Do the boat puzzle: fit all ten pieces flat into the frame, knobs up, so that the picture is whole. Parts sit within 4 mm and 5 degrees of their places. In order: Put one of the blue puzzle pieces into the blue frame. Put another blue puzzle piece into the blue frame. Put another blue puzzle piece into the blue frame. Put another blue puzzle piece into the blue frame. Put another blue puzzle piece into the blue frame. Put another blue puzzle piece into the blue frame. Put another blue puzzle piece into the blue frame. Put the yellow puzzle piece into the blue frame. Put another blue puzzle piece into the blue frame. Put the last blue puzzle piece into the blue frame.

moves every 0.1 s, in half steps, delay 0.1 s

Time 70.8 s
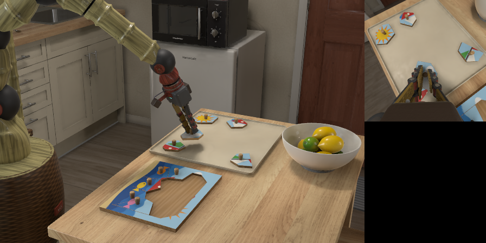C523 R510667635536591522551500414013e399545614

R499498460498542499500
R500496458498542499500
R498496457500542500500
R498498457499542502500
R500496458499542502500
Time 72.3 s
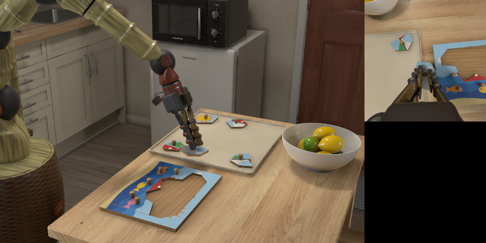C523 R511667603536591478446500416013e399545614

R498496457500542500500
R498498457500542500500
R500498458498542499500
R500496458498542499500
R500496458500540500500
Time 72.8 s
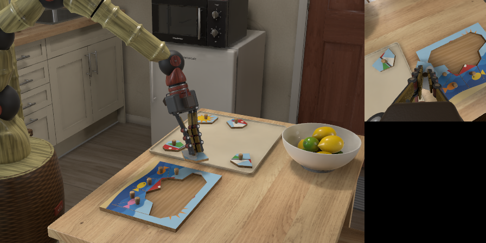C523 R511667594526591467422500438013e404548613

R500496458500540500500
R498496457500542500500
R498496457498542499500
R500498458498542499500
R500502458498540499500
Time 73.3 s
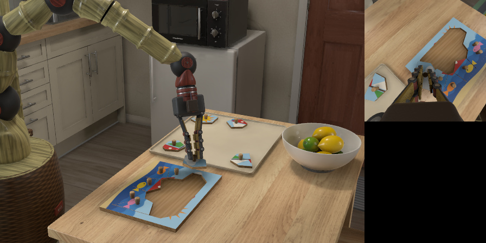C523 R511667582511591460404500473013e411552611

R498506462500540500500
R498510466500540500500
R500508471500540500500
R499508479498534499500
R499504488498526499500
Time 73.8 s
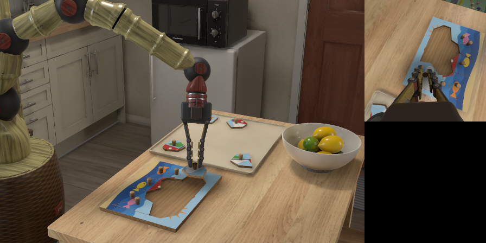C523 R512670574496591459400500508013e420558608

R496502494500514500500
hold
R497498496
hold
hold
hold
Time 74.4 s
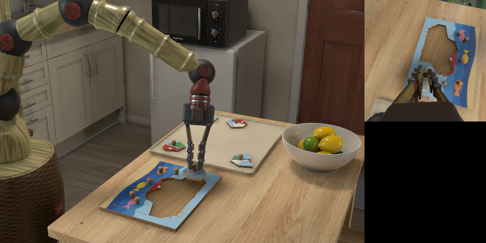C523 R512670573493591459401500517013e422560607

R498506499
R497516501499500497500
R496524500
R497522501
R498518499
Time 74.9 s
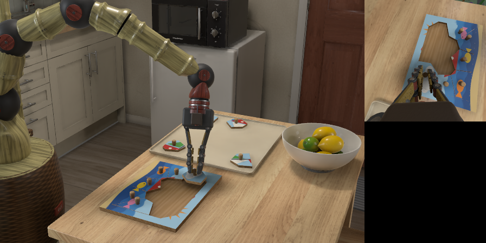C523 R511674573494591458401501517013e423561607

R498514499
R499510497
R498506499
R500504500
R502502501
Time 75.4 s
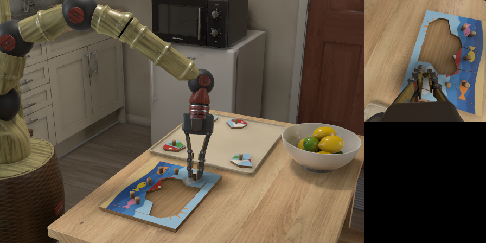C523 R512678573494591458401501517013e424563607

R502500501
hold
R500500500
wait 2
R500500500500498500513
hold
